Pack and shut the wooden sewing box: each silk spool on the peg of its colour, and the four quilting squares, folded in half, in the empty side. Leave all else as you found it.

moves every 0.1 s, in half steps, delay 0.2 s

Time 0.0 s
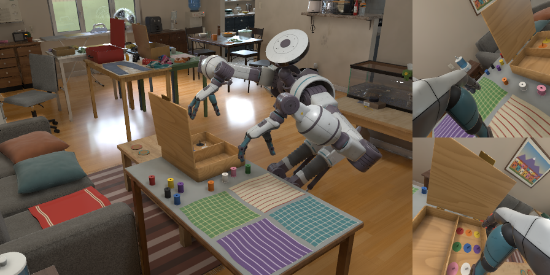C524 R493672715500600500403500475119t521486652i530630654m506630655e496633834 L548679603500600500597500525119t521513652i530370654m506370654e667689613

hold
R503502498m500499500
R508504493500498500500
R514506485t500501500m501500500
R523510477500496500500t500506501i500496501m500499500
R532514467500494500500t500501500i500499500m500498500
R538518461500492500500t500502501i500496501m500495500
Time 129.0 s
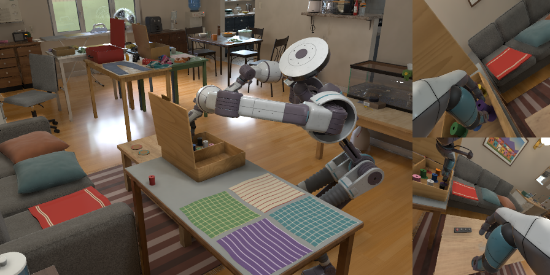C524 R531698816500600500401500490059t521518653i530597655m506597655e663657862 L467714725502600499581499558021t522463653i530421654m506423654e520633634

L500520500
L500520500
L501518502
L501514502e499504505
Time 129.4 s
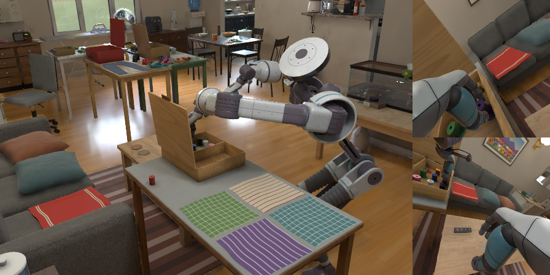C524 R531698816500600500401500490059t521518653i530597655m506597655e663657862 L467717725502600499581499558021t522463653i530421654m506423654e519635634

L500510500e499502503
L500506500e499502503
Le500500500
L500502500
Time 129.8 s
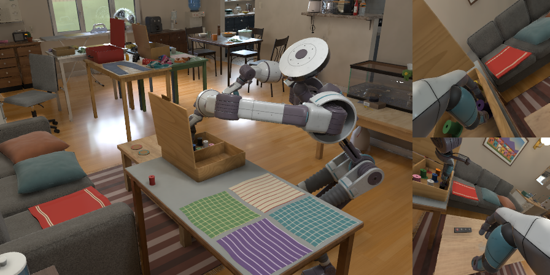C524 R531698816500600500401500490059t521518653i530597655m506597655e663657862 L467720725502600499581499558021t522463653i530421654m506423654e519636635

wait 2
Lt500499500i500502500
Lt500501500i500501500
Li500499500m500499500
Lt500501500
Lt500501500i500498500m500498500
Li500498500m500498500
Lt500505500i500495500m500494500
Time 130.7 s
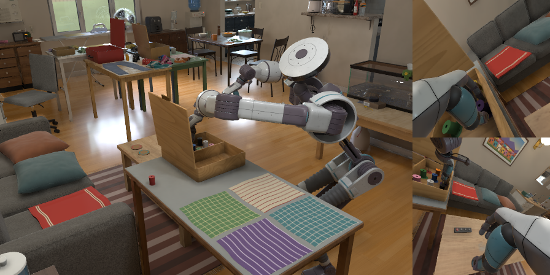C524 R531698816500600500401500490059t521518653i530597655m506597655e663657862 L467720725502600499581499558024t522465653i530419655m506422654e519636635

Lt500505500i500495500m500493500
Lm500494500
Lm500496501
Lt500501500i500499500
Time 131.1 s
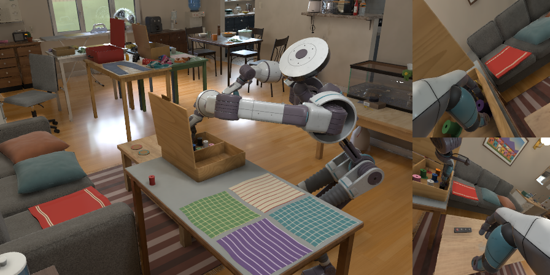C524 R531698816500600500401500490059t521518653i530597655m506597655e663657862 L467720725502600499581499558034t522469653i530415655m505416654e519636635

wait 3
L500494500
L500486500
L500470500
L500458500
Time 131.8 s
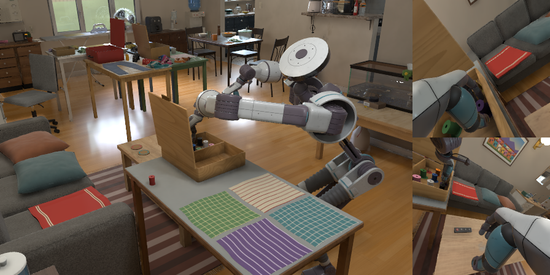C524 R531698816500600500401500490059t521518653i530597655m506597655e663657862 L467720725502600499581499558037t522470653i530413655m505413655e519636635

L502444499e505468497
L505442492t500501500e509464488
L519448473500508500500e512464458
L535464449500520500500i500499500m500499500e517468423
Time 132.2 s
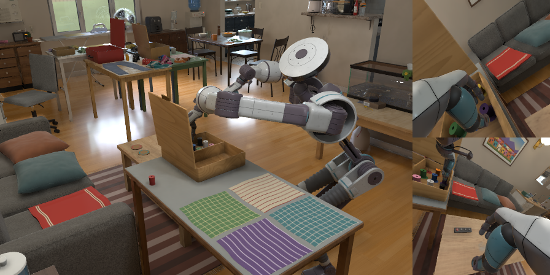C524 R531698816500600500401500490059t521518653i530597655m506597655e663657862 L467711725502600499581499558037t522470653i530413655m505413655e520630633

L548480428500526500500e523474393
L553492417502528499500t500501500i500499500e528482386
L557498415502530499500e533490383
L556496418500530500500t500502500i500499500m500499500e538492384
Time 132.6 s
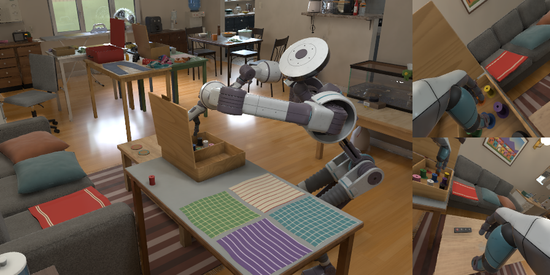C524 R531698816500600500401500490059t521518653i530597655m506597655e663657862 L475704714501600499588500547038t522471653i530412655m505412655e525625615

L556496418500530500500e544498386
L555498416499530498500i500499500m500499500e552496383
L551498414500530500500e559500384
L550498412502530499500t500501500i500499500m500499500e568506383
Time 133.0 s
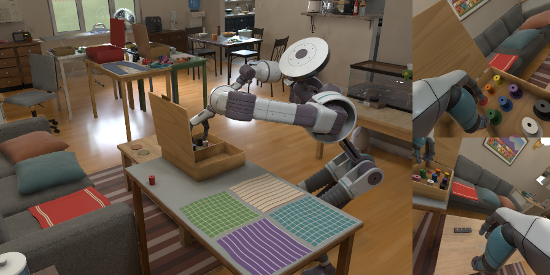C524 R531698816500600500401500490059t521518653i530597655m506597655e663657862 L485704700500600499595500530041t522472653i530412655m505412655e531624597

L547498410501528497500e576510381
L544500409499528498500t500501500i500499500e582514387
L539498409499526498500e589518387
L537500406499526498500t500501500i500499500m500499500e598522391
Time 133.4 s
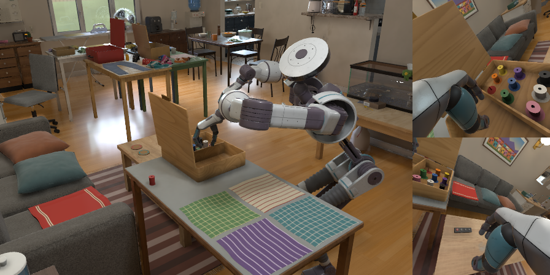C524 R531698816500600500401500490059t521518653i530597655m506597655e663658862 L497703680500600500600500506042t521473653i530411655m505411655e549625567

L534500403499526498500e606528396
L534502403499526498500t500501500e613530401
L533500406501526497500t500501500e618532409
L533500406501526497500i500499500m500499500e623532418
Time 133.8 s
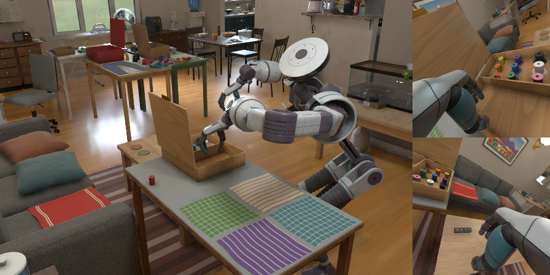C524 R531698816500600500401500490059t521518653i530597655m506597655e663657862 L504703661499600499599500487044t521474653i530410655m505410655e570630546

L530502406500528500500t500501500e627536427
L525502401499528498500t500501500
L509502402499528498500t500501500
L489502402499530498500
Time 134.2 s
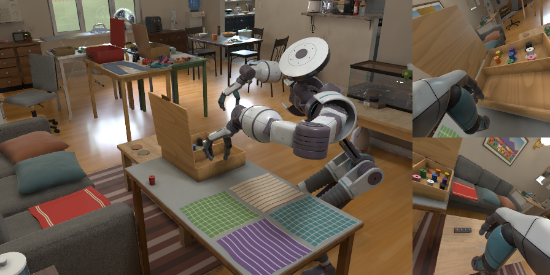C524 R531698816500600500401500490059t521518653i530597655m506597655e663657862 L510703644500600500596500471045t521475653i530409655m505409655e589636534

L466504411499530498500
L445502419499526498500
L430502430499524498500e496502500
L423502436500522500500t500501500i500499500m500499500e479490508
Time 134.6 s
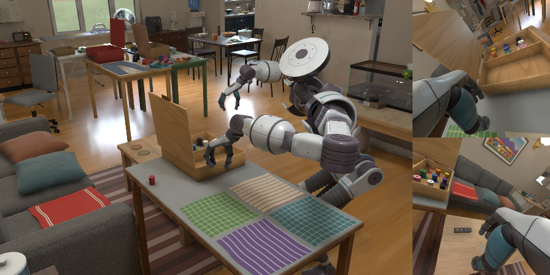C524 R531698816500600500401500490059t521518653i530597655m506597655e663657862 L509703625500600500588500452046t521475653i530409655m505409655e608643527

L419504441500522500500
L419504441500522500500
L418500444498522501500
L419504446498522501500
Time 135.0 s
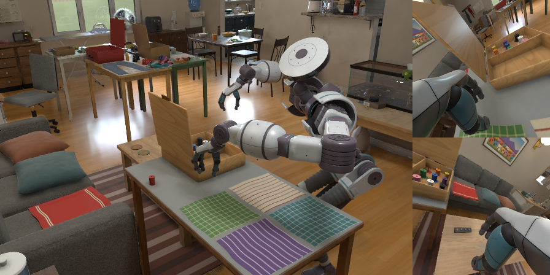C524 R531699816500600500401500490059t521518653i530597655m506597655e663657862 L494704611500600501579500438048t521476653i530408655m505408655e605643527

L414504456498524501500e434498525
L408504471498524501500e422494532
L406504498498518501500e412494540
L409504523498510501500e409500547
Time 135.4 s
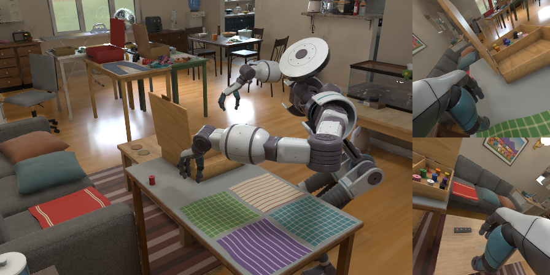C524 R531698816500600500401500490059t521518653i530597655m506597655e663657862 L475705600500600501566500425048t521476653i530408655m505408655e589643533

L416506547498504501500e413496549
L425502563498502501500e417494552
L432504573498502501500e420494554
Re500500500 L434506576e426496555
